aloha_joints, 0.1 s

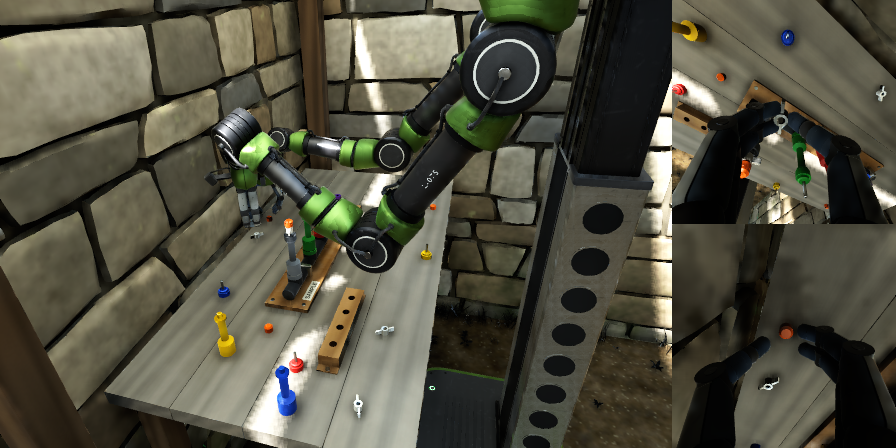R joints 3 32 66 20 -62 148, 721 -217 844, 0 0 -100, -91 -42 0, 30, tips 0 -24 145, 12 23 146, -12 23 146. L joints -7 25 105 31 -102 140, 593 108 998, -1 3 -100, 49 -87 -3, 6, tips 0 12 145, 12 -11 146, -12 -12 146. Torso joints 621. Base. Camera 133 889 1476, 27 -83 -50, -96 -28 -5
[-0.120, 0.432, 1.824, 0.534, -1.784, 2.440, 0.05, 0.000, 0.012, 0.145, 0.012, -0.011, 0.146, -0.012, -0.012, 0.146, 0.046, 0.551, 1.148, 0.347, -1.079, 2.591, 0.24, 0.000, -0.024, 0.145, 0.012, 0.023, 0.146, -0.012, 0.023, 0.146, 0.621, 0.000, 0.000, 0.000]

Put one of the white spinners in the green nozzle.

[-0.237, 0.419, 1.943, 0.504, -1.856, 2.550, 0.00, 0.000, 0.004, 0.142, 0.012, -0.006, 0.144, -0.012, -0.005, 0.144, 0.047, 0.551, 1.149, 0.348, -1.079, 2.591, 0.23, 0.000, -0.024, 0.146, 0.012, 0.023, 0.146, -0.012, 0.022, 0.146, 0.621, 0.000, 0.000, 0.000]
